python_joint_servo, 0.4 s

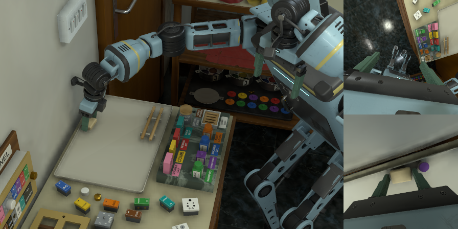R joints 119 30 -92 44 -100 80 -117, 711 -379 22, 13 -15 -98, -75 -66 0, 61. L joints 170 32 -88 88 133 -115 80, 399 159 434, 0 -1 -100, 22 -98 1, 110. Torso joints 337. Base. Camera 1214 968 1255, -40 -65 -64, -86 51 3
right.servo_j([2.070, 0.521, -1.605, 0.761, -1.737, 1.400, -2.034])
right.gripper.move(0.061)
left.servo_j([2.963, 0.550, -1.538, 1.540, 2.326, -2.009, 1.397])
left.gripper.move(0.110)
torso.move(0.337)
base.move(0.000, 0.000, 0.000)

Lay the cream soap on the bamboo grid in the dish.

right.servo_j([2.077, 0.527, -1.605, 0.775, -1.737, 1.408, -2.027])
right.gripper.move(0.050)
